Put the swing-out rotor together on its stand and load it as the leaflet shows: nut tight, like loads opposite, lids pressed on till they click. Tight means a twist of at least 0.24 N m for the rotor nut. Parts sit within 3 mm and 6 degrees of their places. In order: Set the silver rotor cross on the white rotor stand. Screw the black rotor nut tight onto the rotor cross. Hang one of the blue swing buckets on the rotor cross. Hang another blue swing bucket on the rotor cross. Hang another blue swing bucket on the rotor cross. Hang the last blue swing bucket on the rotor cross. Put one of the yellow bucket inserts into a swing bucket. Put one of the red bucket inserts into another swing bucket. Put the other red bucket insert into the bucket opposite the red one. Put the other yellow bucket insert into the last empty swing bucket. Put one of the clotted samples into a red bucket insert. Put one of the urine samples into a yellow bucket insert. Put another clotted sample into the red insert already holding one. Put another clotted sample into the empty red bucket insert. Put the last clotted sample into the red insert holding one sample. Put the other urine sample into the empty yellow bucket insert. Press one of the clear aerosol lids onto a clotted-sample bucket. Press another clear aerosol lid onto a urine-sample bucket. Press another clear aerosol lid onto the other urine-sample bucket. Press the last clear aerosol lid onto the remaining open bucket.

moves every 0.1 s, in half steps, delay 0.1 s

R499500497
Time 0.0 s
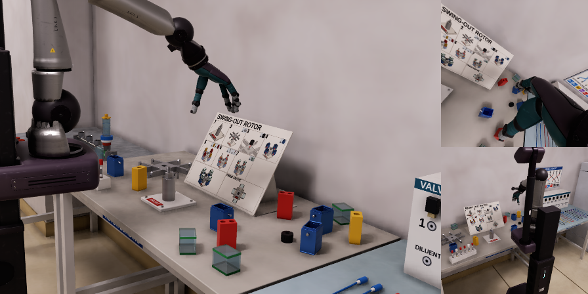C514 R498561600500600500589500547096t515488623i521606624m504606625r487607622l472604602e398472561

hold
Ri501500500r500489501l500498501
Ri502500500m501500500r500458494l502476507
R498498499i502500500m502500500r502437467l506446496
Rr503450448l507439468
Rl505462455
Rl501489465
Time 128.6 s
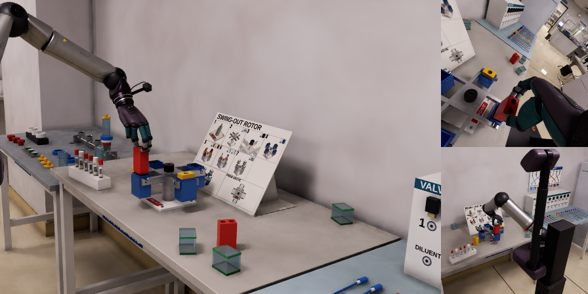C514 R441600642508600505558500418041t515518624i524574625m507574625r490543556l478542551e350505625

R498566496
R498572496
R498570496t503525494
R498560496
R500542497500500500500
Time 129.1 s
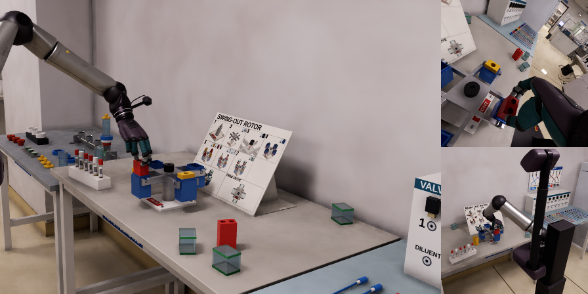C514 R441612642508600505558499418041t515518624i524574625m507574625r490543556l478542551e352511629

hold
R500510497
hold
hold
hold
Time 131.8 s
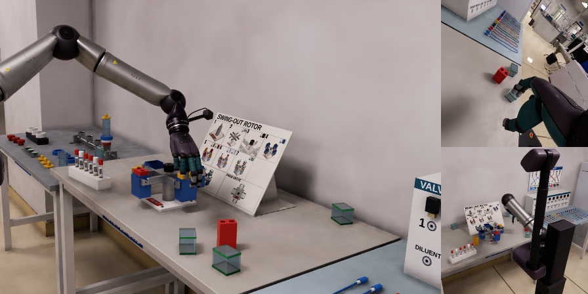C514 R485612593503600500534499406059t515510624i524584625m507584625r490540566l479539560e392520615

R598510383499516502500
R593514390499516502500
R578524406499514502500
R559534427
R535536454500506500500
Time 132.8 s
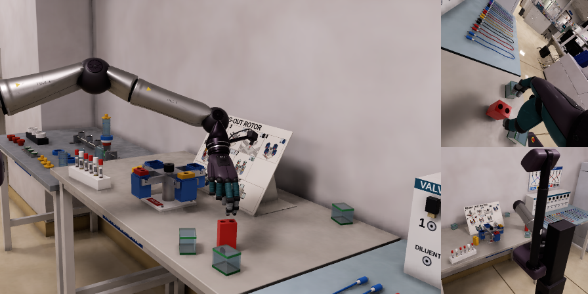C514 R509620565500600500521500402059t515510624i524584625m507584625r490540566l479539560e416540594

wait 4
R497498500
hold
hold
R496510502t500505500i500495500m500495500
R496524502501498498500
R496542502t500505500i500495500m500495500
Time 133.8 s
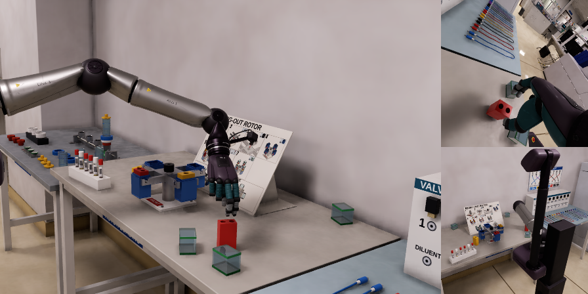C514 R509621565500600500521500402054t515512624i524581625m507581625r490540566l479539560e416540595

R497550500t500504500i500496500m500496500
R497544500t500501500i499499500m500499500
R498532499t500509499i499495499m499495499r500500499l500500499
Rt500502500i500499500m500499500r500499500l501500500
Rt500510499i500494500m500494499r500500499l500500499
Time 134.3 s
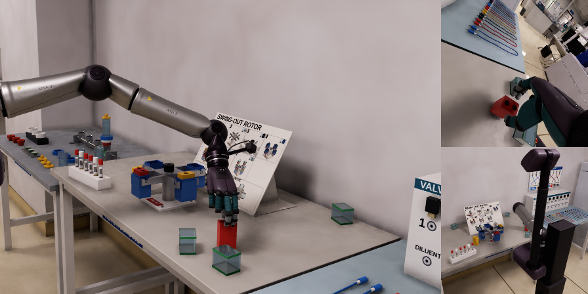C514 R509629566500600500522500402040t515520624i523575625m506575625r490540566l478539559e417544595

Rt500498500i500501500m500501500r500500501l500500501
Ri500501500
hold
hold
R498500499t500505500i500495500m500495500
Rt500511500i500488500m500489500
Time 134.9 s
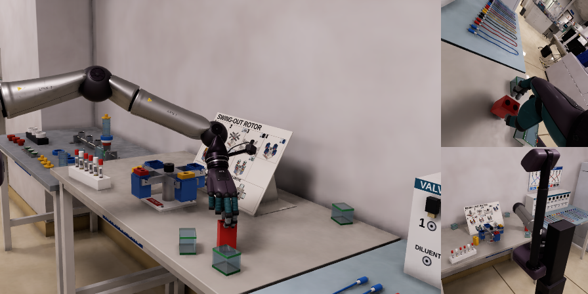C514 R509629566500600500522500402041t515519624i524575625m506575625r490540567l478539560e417545595

R498502499m500489500
Rt500508499i500497499m500497499r500500499l500500499
R497502500t502521494i499493497m500494497r500500497l501500497
Rt503533487i498486495m499488494
R497492500t503533487i498484495m499485494r500500497l501501497
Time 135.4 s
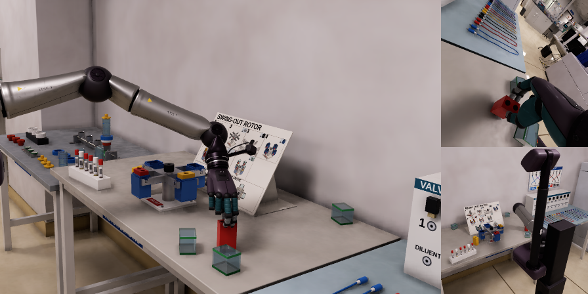C514 R509630566500600500522500402026t515527624i524568625m506568625r490540565l479539559e417545595

R498476499t504533486i498481494m499483493r500500497l501500497
R498448499r500500497l500500498
R498418499r500500497l500500498
R498388499r500500497l500500498
R497368500
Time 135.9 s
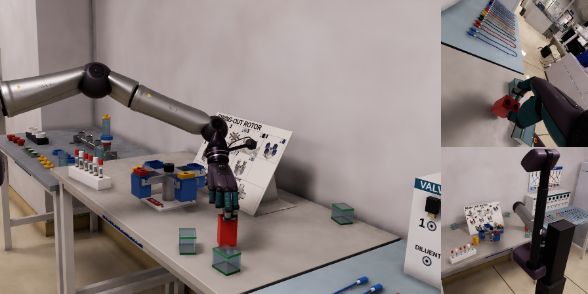C514 R509624566501600500522500402025t515528624i525568625m506568625r490540561l479539555e416541595

R498360503500498500500i497482494r500501497l500501498
R495364506500496500500
R491386521500488500500
R488412539500478500500r499501499l500501499
R482446562499466502500
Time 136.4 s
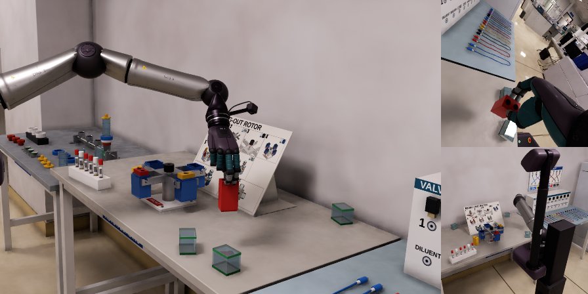C514 R509599567501600500524500403025t515528624i524568625m506568625r490541557l479541552e412528594

R480470578499458502500
R477488588500452500500r500502499
R476494593500450500500
R475498594500450500500
R474498596500450500500
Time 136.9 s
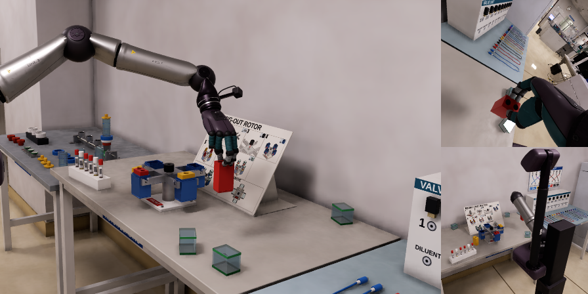C514 R505592582500600500549500413025t515528624i524568625m506568625r490543556l478541551e403518601

R474498596500450500500
R475498594500448500500
R475498594501448498500
R475498594503448500500
R475498594502450501500
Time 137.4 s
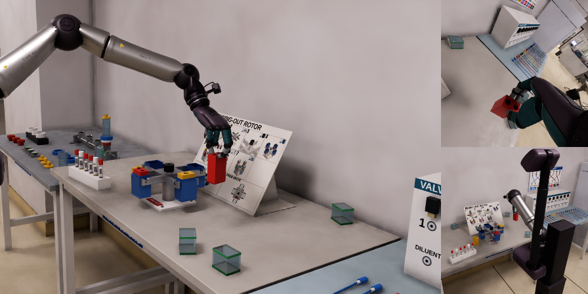C514 R501592601500600500576500435025t515528624i524568625m506568624r490543556l478541551e394511605

R475498594500450500500
R475498594500450500500
R477498596501448498500
R476498593501448498500
R476498593501448498500
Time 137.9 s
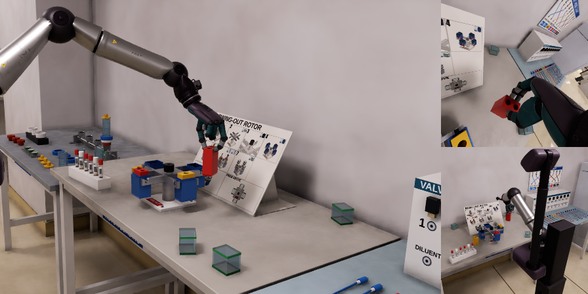C514 R496592620500600500594500465025t515528624i524568625m506568624r490543556l478541551e389506606

R476496593500448500500
R476496593502450501500
R476498593502450501500
R478498594503450500500
R476498593501448498500
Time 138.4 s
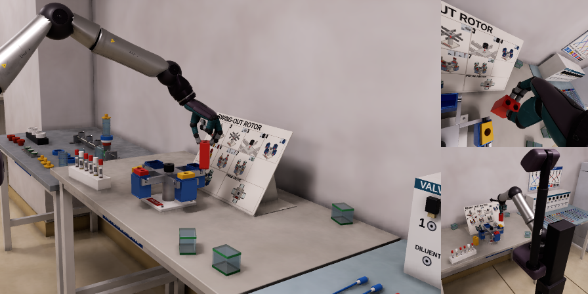C514 R491592640499600500600501503025t515528624i524568625m506568624r490543556l478541551e389504603

R475498594501448498500
R476498593500448500500
R476498593502450501500
R477500591502450501500
R480504585503454500500
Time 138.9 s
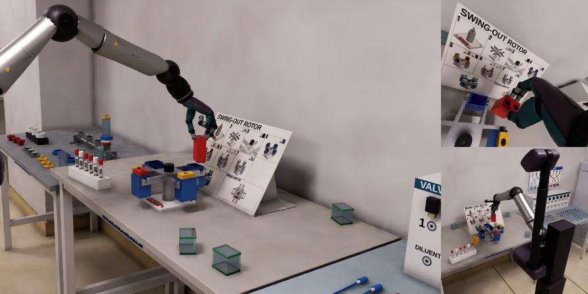C514 R487592658499600500594501534025t515528624i524568625m506568624r490543556l478541551e393506602

R481516571501460498500
R487526553501470498500
R490530533
R495526516502490501500
R496518505502496501500
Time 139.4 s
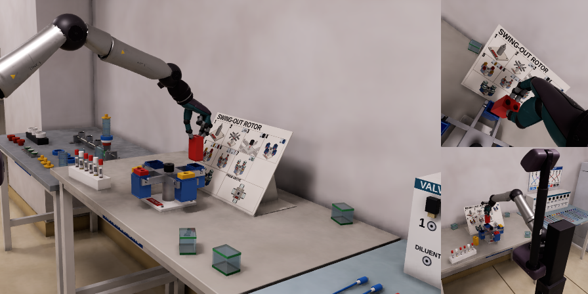C514 R484596671500600500582500557025t515528624i524568625m506568624r490543556l478541551e398512601

hold
hold
hold
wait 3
R499498494
hold
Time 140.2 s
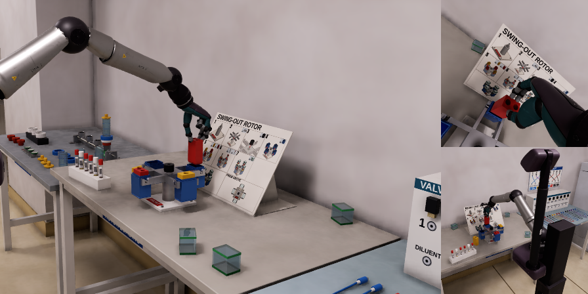C514 R484598672499600500581500558025t515528624i524568625m506568624r490543556l478541551e399513601

R501498496
hold
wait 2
R500502497
R500506497501502498500
R500512497
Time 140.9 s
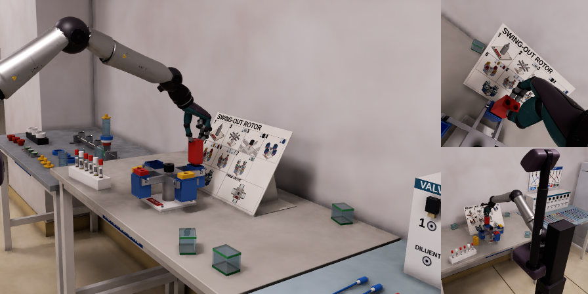C514 R484598672499600500581500558025t515528624i524568625m506568624r490543556l478541551e399513601

R498520499501502498500
R498536499
R498552499
R498566499
R497572498
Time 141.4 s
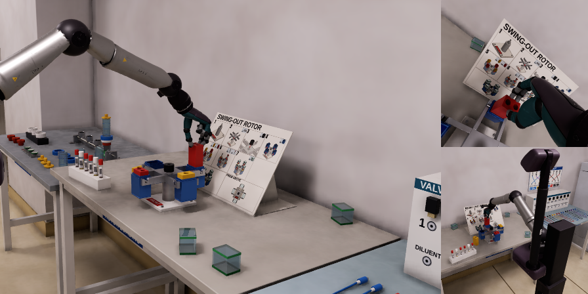C514 R484604672500600501582499557025t515528624i524568625m506568624r490543556l478541551e400515602

R497570498
R498560496
R500542497
R500522497
hold
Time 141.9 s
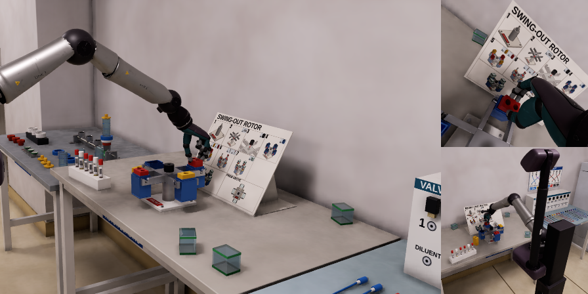C514 R484617672500600501582499557025t515528624i524568625m506568624r490543556l478541551e402522605

hold
hold
Rt502517495i498490498m500491497
Rt500499500i500499500m500499500
R498496499t500498500i500502500m500502500
R498494499t500497500i500504500m500504500
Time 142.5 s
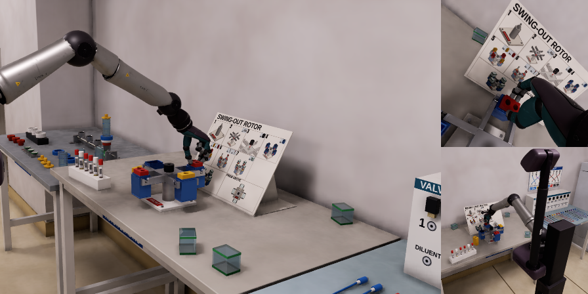C514 R484618672500600501582499557026t515527624i524568625m506568625r490543556l478541551e403522605

R498490499t500489500i500511500m500511500r500499502l500499502
R497482498t500483500i500515500m500516500r500497503l500499504
R487464500500498500500t500487500i500509500m500509500r500499505l500499503
R472450506498496499500t500494500r500499503l501499505
R441454520497490498500l501499504
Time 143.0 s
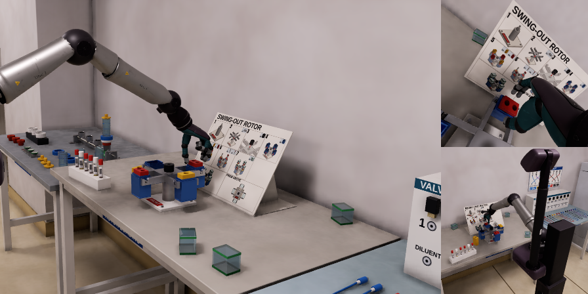C514 R484615672500600501582499557057t515511624i524583625m506583625r490541559l478540554e402521605

R410468531495484496500t500501500r500500503l501499504
R381490542494478495500t500501500r500501504
R365504547494474495500
R357512551494474495500r500500502
R356514553494474495500
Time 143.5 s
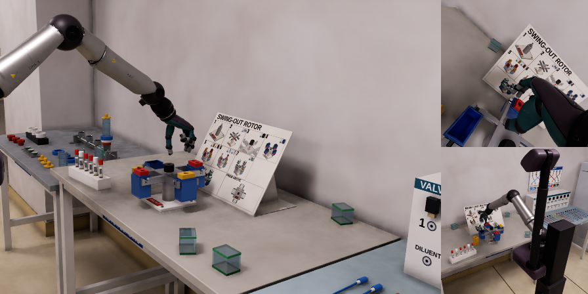C514 R467610679503600498575499566057t515511624i524583625m506583625r490542564l479539559e392511607

R357516551494474495500r500499501
R362520548494474495500
R384530539494478495500
R408538530495482496500
R443538519
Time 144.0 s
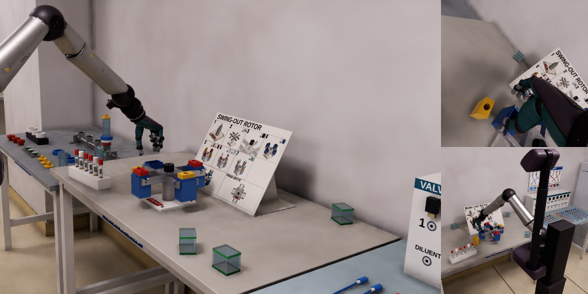C514 R440614689507600495563500578057t515511624i524583625m506583625r490541566l479539559e378506615

R468532508
R486522502
hold
hold
hold
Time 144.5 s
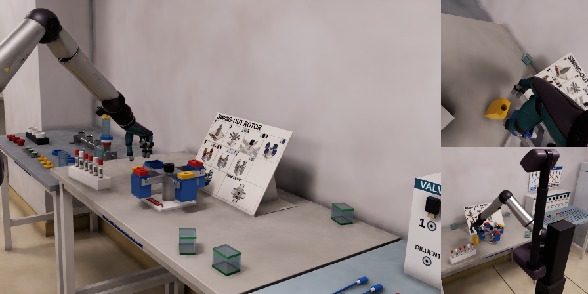C514 R432620691508599494559500581057t515511624i524583625m506583625r490541566l479539559e374508619

R500498497
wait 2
R500510497
R501522496
R499540494
R499548494502500501500
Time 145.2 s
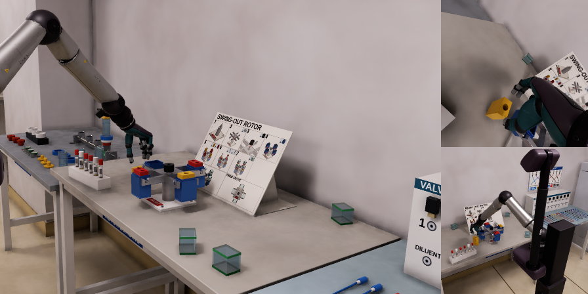C514 R432622691508599494559500581057t515511624i524583625m506583625r490541566l479539559e374509620

R498542496
R500528497
R500514497
hold
hold
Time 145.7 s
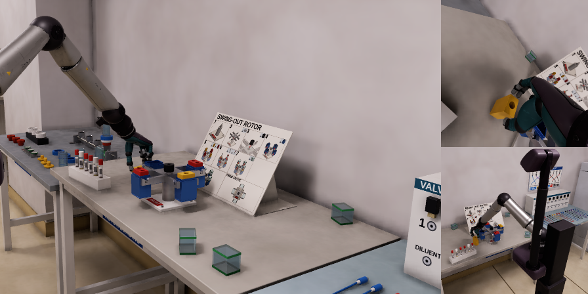C514 R432629691508600494559500581057t515511624i524583625m506583625r490541566l479539559e376513622

R500500497
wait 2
Rt500511500i500489500m500489500
R500500497t500509500i500496500m500496500
Rt500503500i500497500m500497500
R500502497t500504500i499497500m500498500
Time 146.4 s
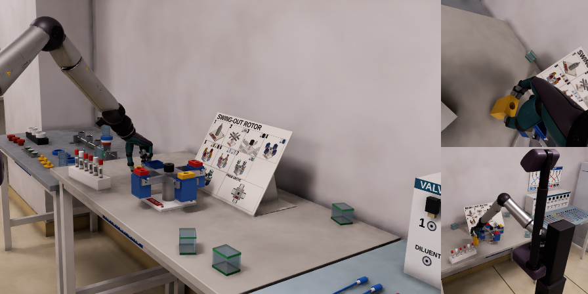C514 R432630691508600494559500581044t515517624i524577625m506577625r490541566l479539559e376513622

R500502497t501517497i499488499m500489498r500500498l500501498
Rt503532491i498483496m500484495r500500497l501500497
R500490497t503536488i498482495m500483494r500500497l501500497
R500474497t503537488i498480495m499482494r500500497l501500497
R500442497r500500497
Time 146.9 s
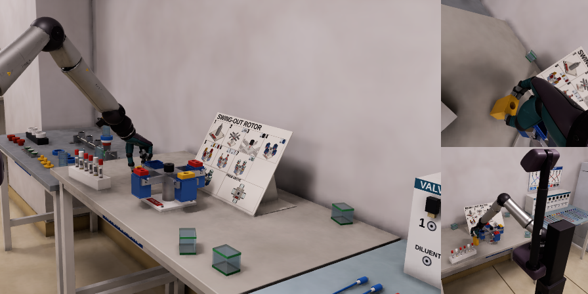C514 R432630691508600494559500581041t515519624i523575625m507575625r490541563l479539556e376513622

R500412497r500500497l500500498
R500380497t503534489i499482496m500483495r500500497l500500498
R500362497t503531491i499483497m500485496l500500498
R502356494500504500500t503528492i499485497m500486496r500501497l500501498
R509362489500506500500t503526493i499486497m499487496
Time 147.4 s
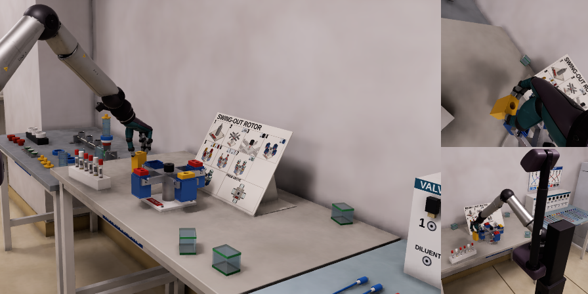C514 R432613691508600495559500581041t515519624i524575625m506575625r490540559l479539553e374504616

R523388477500516500500t502524494i499487498m499488497l500501499
R541420463500526500500t502522495i499488498r499501499l500501499
R556456450500536500500t502521495m500489497
R566484445500542500500r499501499l500501499
R562508447500540500500r500501499
